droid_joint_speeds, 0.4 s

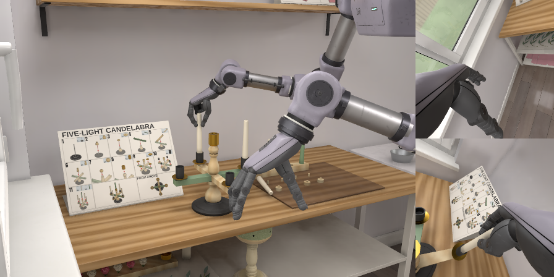R joints 5 24 95 14 -63 14, 515 -435 284, 2 -3 -100, 98 -18 2, 8, tips 15 36 124, 21 59 125, 5 60 125, -12 43 56, -28 41 50. L joints -22 10 132 0 -82 0, 318 326 303, -15 17 -97, -99 4 16, 96, tips 15 12 123, 26 -105 124, 5 -106 125, -16 -106 122, -40 -102 103. Torso joints 790. Base. Camera 384 1024 618, 7 -96 -26, -100 -7 0

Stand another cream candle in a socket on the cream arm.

[0.00, -0.03, -0.07, -0.02, 0.07, -0.02, 0.95, -0.007, -0.065, 0.027, 0.003, 0.035, 0.013, 0.000, 0.039, 0.019, 0.000, 0.000, 0.000, 0.000, 0.000, 0.000, 0.00, 0.00, 0.00, 0.00, 0.00, 0.00, 0.00, 0.000, 0.000, 0.000, 0.000, 0.000, 0.000, 0.000, 0.000, 0.000, 0.000, 0.000, 0.000, 0.000, 0.000, 0.000, 0.000, 0.000, 0.000, 0.000]
